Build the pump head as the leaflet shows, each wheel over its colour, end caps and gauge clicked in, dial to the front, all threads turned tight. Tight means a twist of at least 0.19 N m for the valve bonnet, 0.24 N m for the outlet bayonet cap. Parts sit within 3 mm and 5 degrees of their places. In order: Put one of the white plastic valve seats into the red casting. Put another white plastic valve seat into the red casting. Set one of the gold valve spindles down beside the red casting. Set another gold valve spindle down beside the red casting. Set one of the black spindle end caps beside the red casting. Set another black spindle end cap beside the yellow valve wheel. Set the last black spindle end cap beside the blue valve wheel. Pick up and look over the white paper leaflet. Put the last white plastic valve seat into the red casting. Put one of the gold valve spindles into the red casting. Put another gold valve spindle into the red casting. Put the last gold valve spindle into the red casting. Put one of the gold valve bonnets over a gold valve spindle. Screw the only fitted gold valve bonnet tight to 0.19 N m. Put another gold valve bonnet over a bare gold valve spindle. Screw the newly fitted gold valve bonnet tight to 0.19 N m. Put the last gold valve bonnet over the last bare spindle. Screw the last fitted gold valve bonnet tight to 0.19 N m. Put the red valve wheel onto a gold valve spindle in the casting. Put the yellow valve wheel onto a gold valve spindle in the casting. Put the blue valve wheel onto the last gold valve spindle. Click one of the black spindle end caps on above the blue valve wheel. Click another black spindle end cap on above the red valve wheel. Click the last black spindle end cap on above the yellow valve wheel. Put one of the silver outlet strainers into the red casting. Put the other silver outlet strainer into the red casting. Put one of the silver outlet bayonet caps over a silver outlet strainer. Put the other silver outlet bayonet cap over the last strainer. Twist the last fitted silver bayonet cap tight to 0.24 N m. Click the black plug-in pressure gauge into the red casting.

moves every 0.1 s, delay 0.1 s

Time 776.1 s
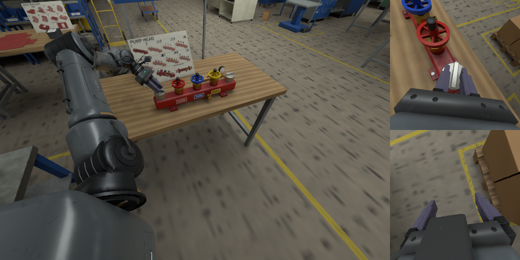C552 R561690189546588512526500403094e461647131 L452621418568572483476500403026e415545352 E575552

L498484501502500507500
L498491501503500512500
L498497501504500516500e535463497
L499499500504500517500
L498499500504500520500e545465494
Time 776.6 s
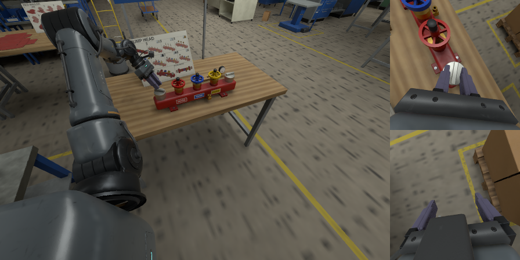C552 R561690189546588512526500403094e461647131 L451616418549586488476500403026e430529351 E575552

L498499501506500525500e556463490
L499499500507500528500e564467487
L500501499506500527500e564478487
L499502499505500523500
L498501500504500515500
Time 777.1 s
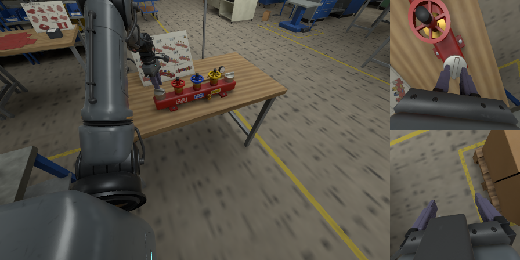C552 R561690189546588512526500403094e461647130 L450616418505600499476500403026e461515344 E575552

L499500500
hold
hold
hold
hold
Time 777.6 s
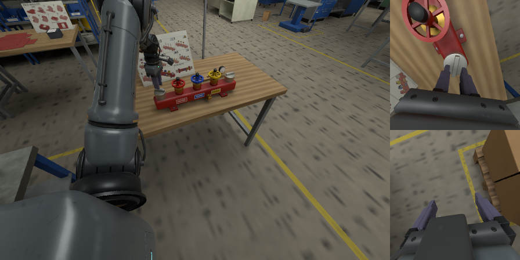C552 R561690189546588512526500403094e461647131 L450616418499600501476500403026e466515344 E575552

L500508500
L499515501
L500517500
L500514500
L500508500
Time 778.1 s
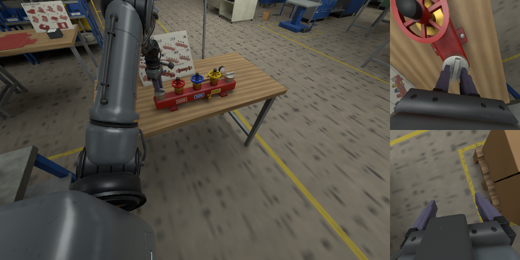C552 R561690189546588512526500403094e461647131 L450623418500600500476500403026e466518346 E575552

hold
hold
L500500500500500500474
hold
hold
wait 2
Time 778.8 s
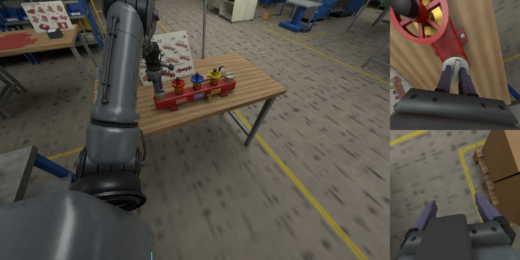C552 R561690189546588512526500403094e461647131 L450624418499600500476500403011e466518346 E575552

hold
L501500501500503500500
L501500501500520500500
L501500501500537500500
L500499501500545500500
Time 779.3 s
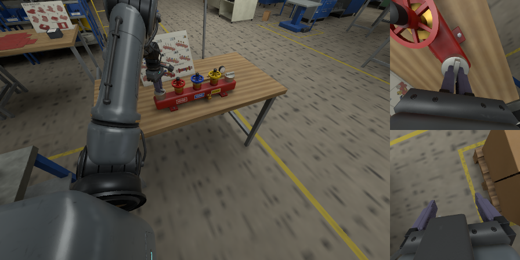C552 R560690189546588512526500403094e461647131 L450624418500600500449500414011e468519347 E575552

L500499501500546500500
L500499501500546500500
L500499501499546500500
L500498501499546501500
L500498500500542501500
